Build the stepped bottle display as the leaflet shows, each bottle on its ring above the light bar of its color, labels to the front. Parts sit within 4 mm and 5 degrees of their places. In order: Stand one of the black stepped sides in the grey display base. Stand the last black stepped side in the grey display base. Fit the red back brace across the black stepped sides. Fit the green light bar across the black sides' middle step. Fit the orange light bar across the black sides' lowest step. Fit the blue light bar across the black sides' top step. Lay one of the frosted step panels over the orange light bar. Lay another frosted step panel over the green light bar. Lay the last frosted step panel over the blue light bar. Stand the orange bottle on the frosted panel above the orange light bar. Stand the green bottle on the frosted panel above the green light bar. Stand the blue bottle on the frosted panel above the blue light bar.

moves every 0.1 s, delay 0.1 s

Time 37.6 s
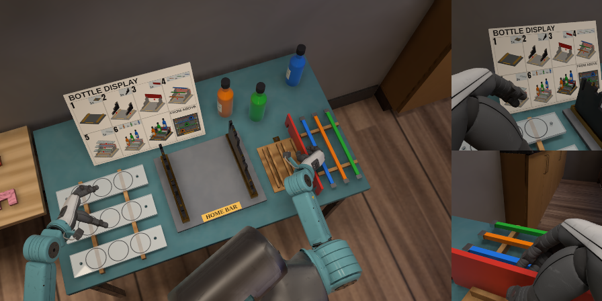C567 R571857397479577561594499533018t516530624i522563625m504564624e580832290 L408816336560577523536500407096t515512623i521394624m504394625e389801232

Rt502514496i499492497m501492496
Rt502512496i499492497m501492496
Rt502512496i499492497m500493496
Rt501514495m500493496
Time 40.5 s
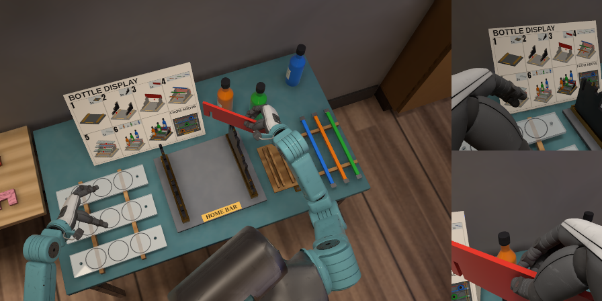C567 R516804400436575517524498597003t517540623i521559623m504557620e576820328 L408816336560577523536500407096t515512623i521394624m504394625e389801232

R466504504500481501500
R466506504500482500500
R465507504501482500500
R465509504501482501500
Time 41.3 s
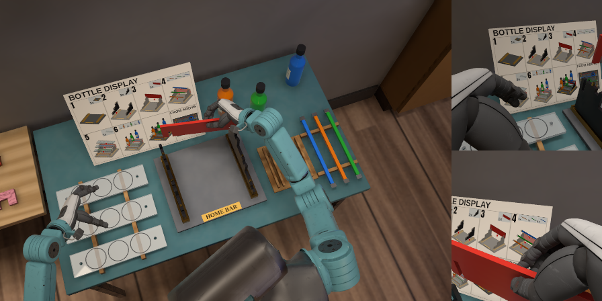C567 R485810402436574480467497594003t517540623i521559623m504557620e563812340 L408816336560577523536500407096t515512623i521394624m504394625e389801232

R482513501500491501500
R492514501500496500500
R497509500
R499503500
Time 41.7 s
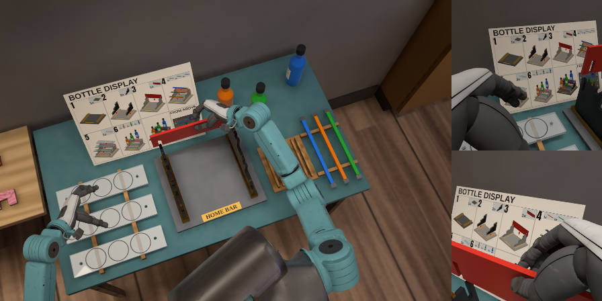C567 R478816402439574473456497590003t517540623i521559623m504557620e560810341 L408816336560577523536500407096t515512623i521394624m504394625e389801232

R500500500501500500500
hold
hold
R500499501499499500500
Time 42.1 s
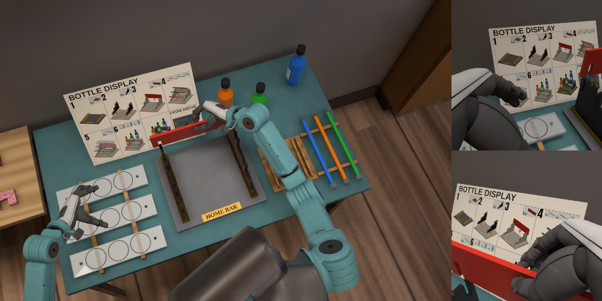C567 R478817402439574473456496590003t517540623i521559623m504557620e560811340 L408816336560577523536500407096t515512623i521394624m504394625e389801232

R500499501498498500500
R500499501498497500500
R500500501
R500507501499499500500
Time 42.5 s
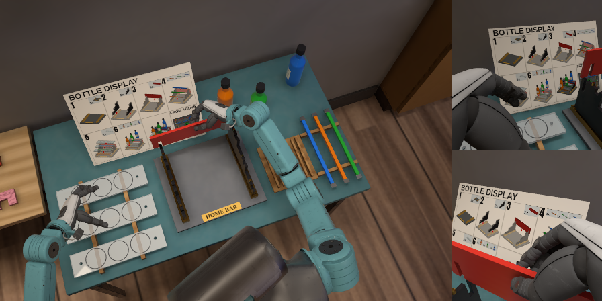C567 R478816402439574470453498588003t517540623i521559623m504557620e559810342 L408816336560577523536500407096t515512623i521394624m504394625e389801232

R500513500500499500500
R500518499
R500520500
R500519500
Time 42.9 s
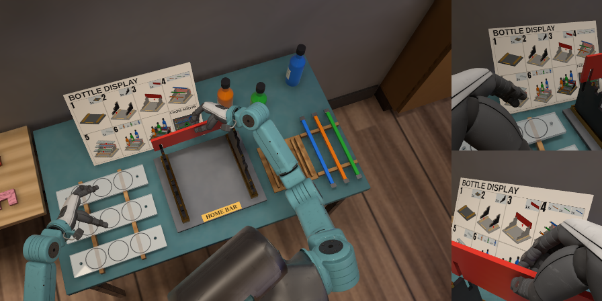C567 R478823402440574469452499588003t517540623i521559623m504557620e559811340 L408816336560577523536500407096t515512623i521394624m504394625e389801232

R500516500
R500510500
hold
hold
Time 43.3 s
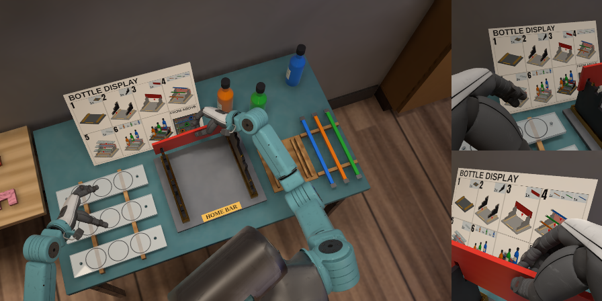C567 R478828402440574469452498588003t517540623i521559623m504557620e559812339 L408816336560577523536500407096t515512623i521394624m504394625e389801232

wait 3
R501500500
R501503500
R500505500
R500506499
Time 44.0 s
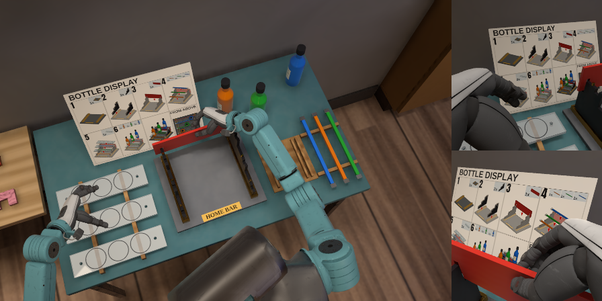C567 R478829402440574469452498588003t517540623i521559623m504557620e559812339 L408816336560577523536500407096t515512623i521394624m504394625e389801232

R500505499
R500505500
R500505500
R500507500
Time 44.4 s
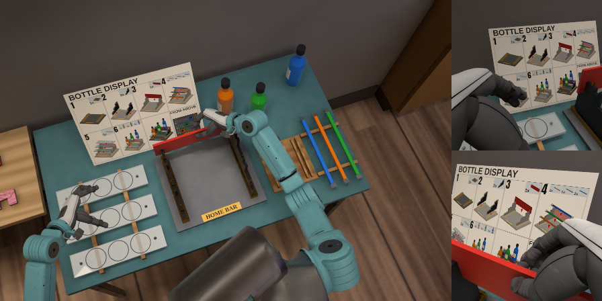C567 R478831402440574469452498588003t517540623i521559623m504557620e559813338 L408816336560577523536500407096t515512623i521394624m504394625e389800232

R499507499499500500500
R500505500
R500505500
R500505500
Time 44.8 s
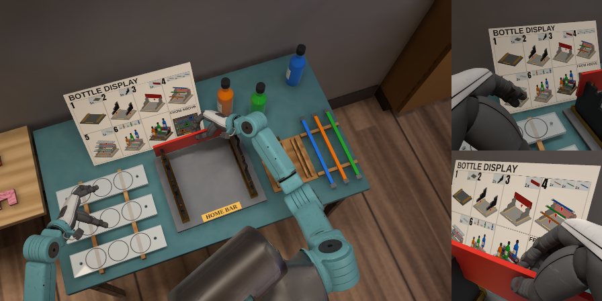C567 R478834402440573468452499588003t517540623i521559623m504557620e559814338 L408816336560577523536500407096t515512623i521394624m504394625e389801232

R500505500
R500505500
R500505500
R500505500
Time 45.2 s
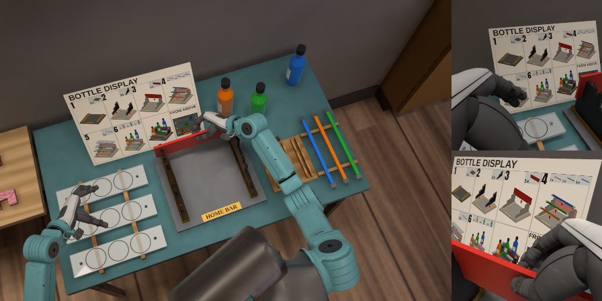C567 R478837402440573468452499588003t517540623i521559623m504557620e558814337 L408816336560577523536500407096t515512623i521394624m504394625e389801232

R500505500
R500505500
R500505500
R501505500
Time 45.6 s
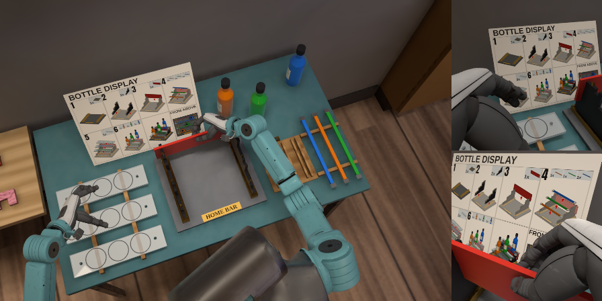C567 R478839402440573468452499588003t517540623i521559623m504557620e558814336 L408816336560577523536500407096t515512623i521394624m504394625e389801232

R501504500
hold
hold
R500501500t500509496i500495498m500496498
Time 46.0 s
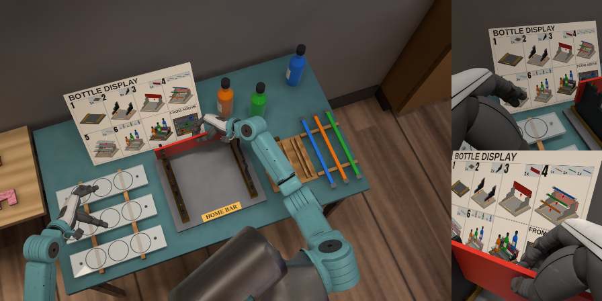C567 R478840402440573468452499588004t517539623i522559624m504557620e558815336 L408816336560577523536500407096t515512623i521394624m504394625e389800232

Rt500502500i500499500m500499500
Rt500499500i500501500m500501500
R500499501t500499500i500502500m500502500
R503494501t500498500i500502500m500502500
R506486502t500498500i500503500m500503500
R512477504500501500500t499490500i500507501m500507502
R518472504500504500500t499489501i500507501m500508503
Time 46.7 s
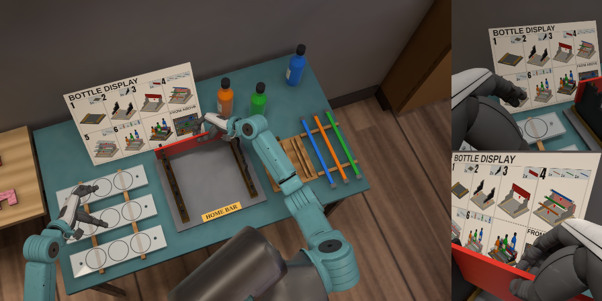C567 R479838403440573468452499588008t517537623i521561624m504559620e559814337 L408816336560577523536500407096t515512623i521394624m504394625e389801232

R531476503501509499500m500507504
R543483500501514499500t499494501i500503501
R550489498501518498500m500502502
R552492498501520498500m500501501
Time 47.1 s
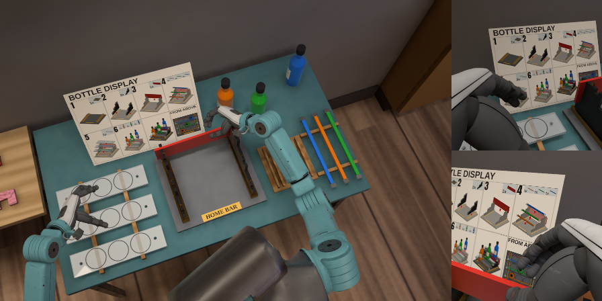C567 R491828404437574477464498593026t516526624i522568625m504568624e569816335 L408816336560577523536500407096t515512623i521394624m504394625e389801232

R552493498501521498500m500501500
R552495497501521498500m500501500
R553496497501520498500
R553497498501520497500
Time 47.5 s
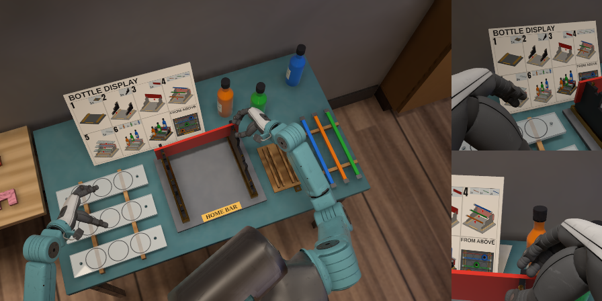C567 R514825404435576498494497600029t515525624i522569625m504569625e582820325 L408816336560577523536500407096t515512623i521394624m504394625e389801232

R553498498501521497500
R552499498501521498500
R552500498501521498500
R551501498501521497500
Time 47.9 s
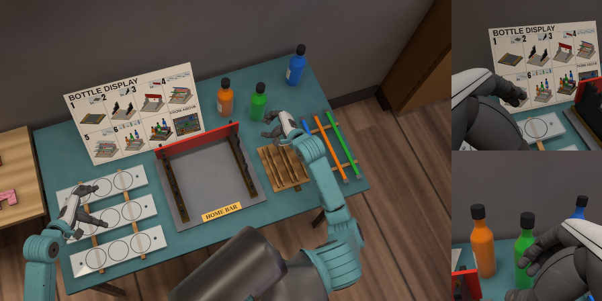C567 R539824404441578521527495596030t515525624i522569625m504569625e591823312 L408816336560577523536500407096t515512623i521394624m504394625e389801232

R550504498501520497500
R549507499500520498500
R547511499500519498500
R544513499501518497500
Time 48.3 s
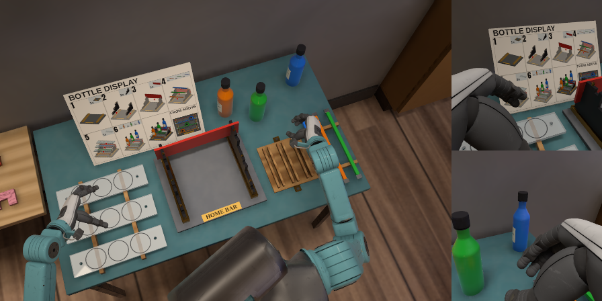C567 R561826405453580538554493584030t515525624i522569625m504569625e593825304 L408816336560577523536500407096t515512623i521394624m504394625e389801232

R542516499501517497500
R540519499501517498500
R537522499501516498500
R534523499501514498500
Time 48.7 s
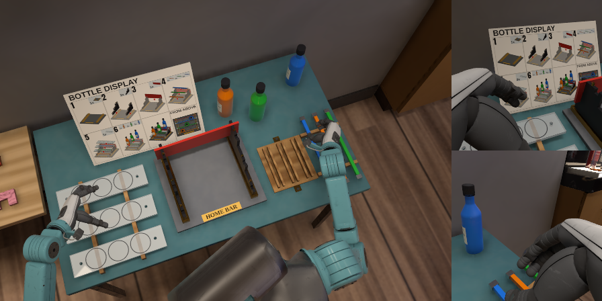C567 R580833405466580549573489567030t515525624i522569625m504569625e591828298 L408816336560577523536500407096t515512623i521394624m504394625e389801232

R532524499501513498500
R531525499501513498500
R530526499500513499500e493503496
R529526500500512499500
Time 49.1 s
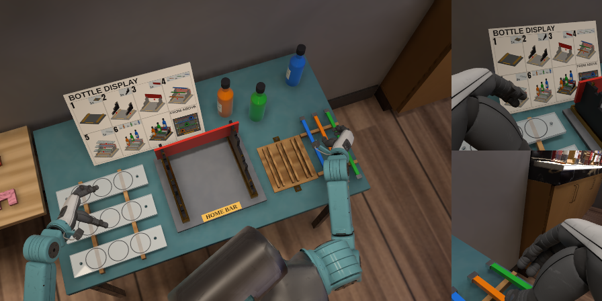C567 R592842405477580555583487554030t515525624i522569625m504569625e588829295 L408816336560577523536500407096t515512623i521394624m504394625e389801232

R528525500501512498500
R527523500501511498500
R521519500501509499500
R515513500500507499500
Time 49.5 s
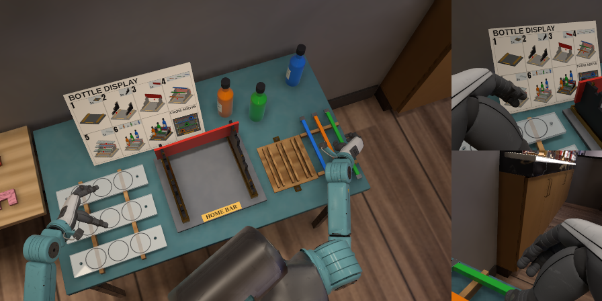C567 R606853405489580559592485537030t515525624i522569625m504569625e583830295 L408816336560577523536500407096t515512623i521394624m504394625e389801232

R508507499
hold
hold
hold
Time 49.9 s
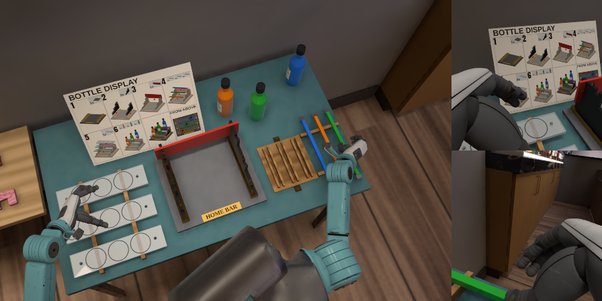C567 R609856405492580559593484533030t515525624i522569625m504569625e583830295 L408816336560577523536500407096t515512623i521394624m504394625e389801232

R499506503t500502500
R499513506t500506499i499497500m500498500
R498520509t500501500i499500500m500499500
R498524510t500505499i500497499m500498499
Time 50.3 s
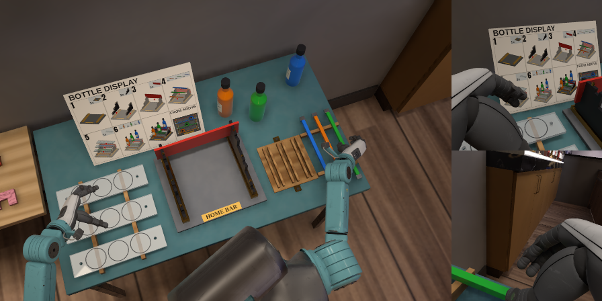C567 R609860407492580559593484533026t515528624i521568625m504569625e582831296 L408816336560577523536500407096t515512623i521394624m504394625e389801232

R499522509501500500500t500498500i500499500m500499500
R499517506
R499509503i500501501
hold
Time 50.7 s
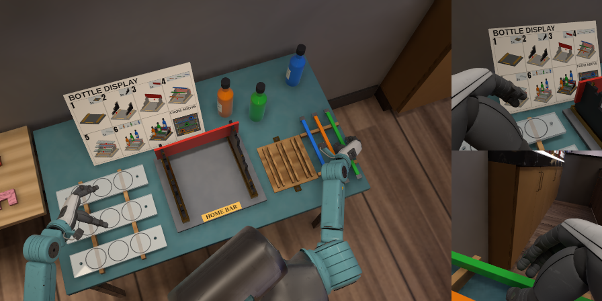C567 R608868410492580560593484533026t515527624i521567625m504567625e579831300 L408816336560577523536500407096t515512623i521394624m504394625e389801232

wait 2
Rt499503501i501497500m500497500
Rt501510498i501493498m500494497
Rt501511498m500494498
Rt502511497i500493498m500494497
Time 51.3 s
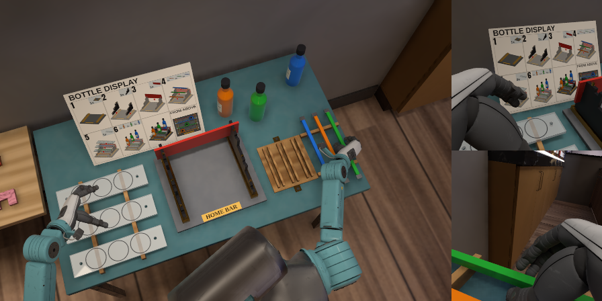C567 R608868410492580560593484533017t515531624i522563625m504563624e579831300 L408816336560577523536500407096t515512623i521394624m504394625e389801232

Rt501509498i500494498m500494497
Rt501509498i500494498m500494497
Rt500510497m500494497
Rt500511496i499495498
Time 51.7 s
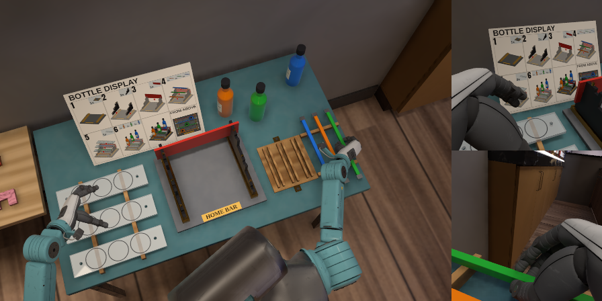C567 R608868410492580560593484533008t516537623i522560624m504559622e579831300 L408816336560577523536500407096t515512623i521394624m504394625e389801232

hold
Rm501495497
Ri500494498
hold
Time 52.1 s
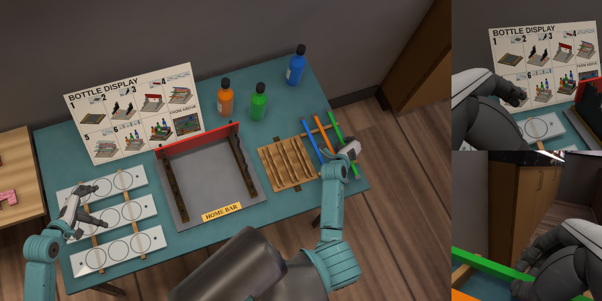C567 R608868410492580560593484533007t516537623i522560623m504559621e579831300 L408816336560577523536500407096t515512623i521394624m504394625e389801232

R500499500
R499492500e506499499
R498484499500499500500e508499497
R491475497500496501500
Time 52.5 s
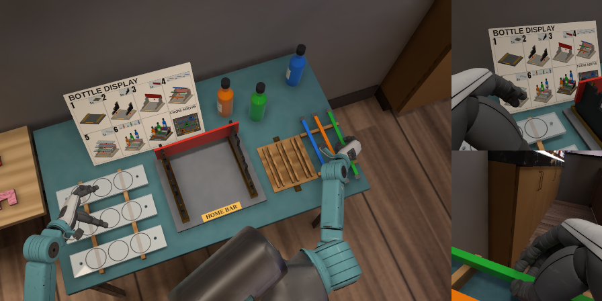C567 R608866410492580560593484533007t516537623i523560623m505558621e580830300 L408816336560577523536500407096t515512623i521394624m504394625e389801232

R482469495500492501500
R473465492499489500500
R466464490499486500500
R463464489500485501500e516497488
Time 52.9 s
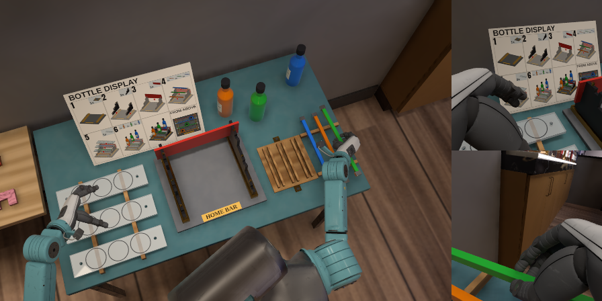C567 R599853407485580558588485544007t516537623i523560623m505558621e584830295 L408816336560577523536500407096t515512623i521394624m504394625e389801232

R463465489500485501500
R462467489499484501500
R459469488499483501500
R457473487500482501500
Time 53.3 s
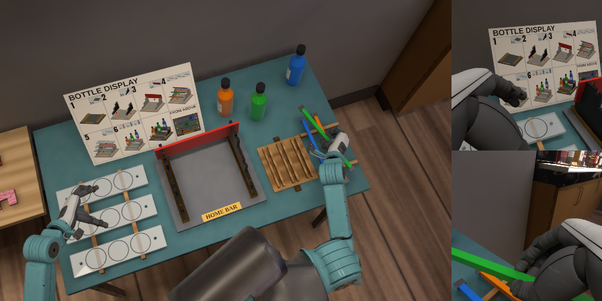C567 R584840403473580553578486561007t516537623i523560623m505558621e589829293 L408816336560577523536500407096t515512623i521394624m504394625e389801232

R456477487500481501500e513494502
R455482488500481501500e512494504
R454487488499481501500
R454492488499481502500
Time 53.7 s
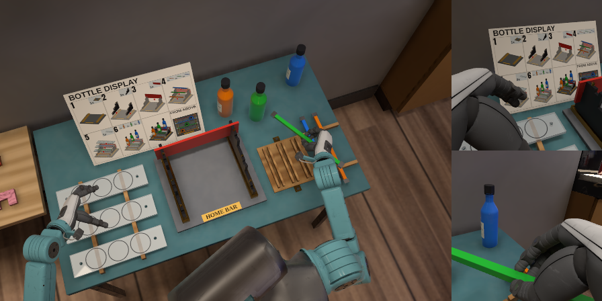C567 R565830396459580544559487579007t516537623i523560623m505558621e593827293 L408816336560577523536500407096t515512623i521394624m504394625e389801232

R454495487500482502500
R454498487500482501500
R454499487499481501500
R454501488499481501500
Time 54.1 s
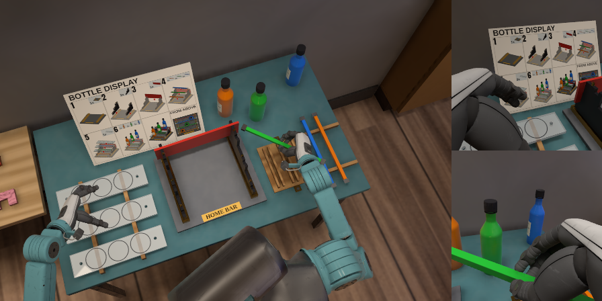C567 R545828390448580531536488592007t516537623i523560623m505558621e594827296 L408816336560577523536500407096t515512623i521394624m504394625e389801232

R454502488500481501500
R453505488500481501500e498498514
R453506488499481501500
R454508488499482502500
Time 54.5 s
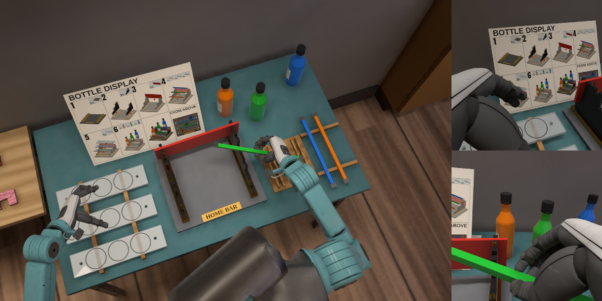C567 R525829384441579514509489599007t516537623i523560623m505558621e592826301 L408816336560577523536500407096t515512623i521394624m504394625e389801232

R454509488499482502500
R453511487500481501500
R453512488500481501500
R457512489500483501500
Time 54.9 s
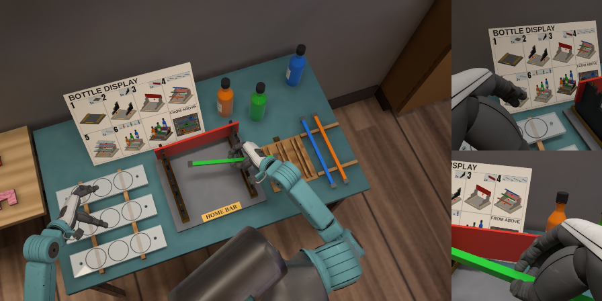C567 R505833378438578497482490598007t516537623i523560623m505558621e588826308 L408816336560577523536500407096t515512623i521394624m504394625e389801232

R464512490500486501500
R476514494500491501500
R488514497499496501500
R497509499
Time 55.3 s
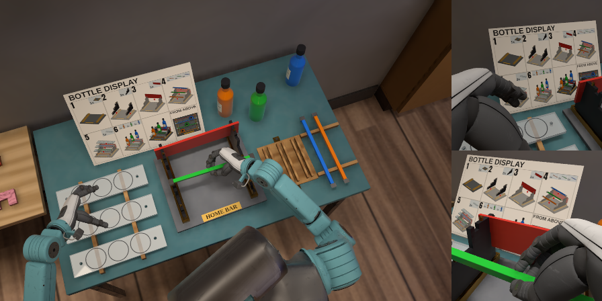C567 R489839373439578484462490592007t516537623i523560623m505558621e581826313 L408816336560577523536500407096t515512623i521394624m504394625e389801232

R500504500500500500500
hold
hold
hold
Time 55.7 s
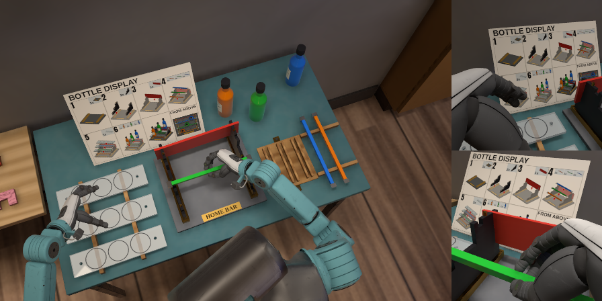C567 R489841373439577483462490592007t516537623i523560623m505558621e581826313 L408816336560577523536500407096t515512623i521394624m504394625e389801232

R500500500499499500500
R500501500499499499500
R500501500499499499500
R500502500498499499500
R500503500
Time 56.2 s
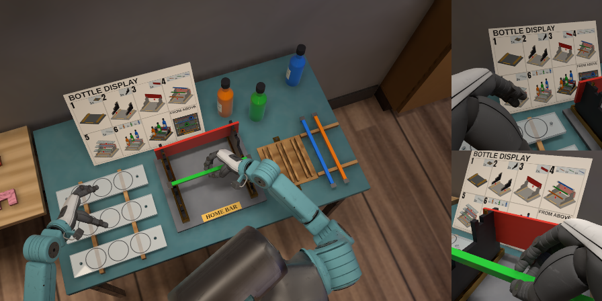C567 R489841372440578481460492591007t516537623i523560623m505558621e581826314 L408816336560577523536500407096t515512623i521394624m504394625e389801232

R500505500
R500506500
R500506500
R500505500
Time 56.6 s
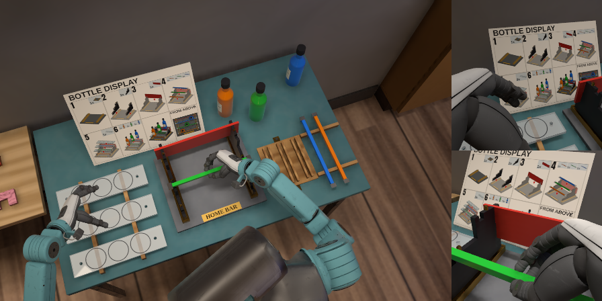C567 R489843372441578480460493591007t516537623i523560623m505558621e581826314 L408816336560577523536500407096t515512623i521394624m504394625e389801232

R500506500
R500506500
R500506500
R500505500
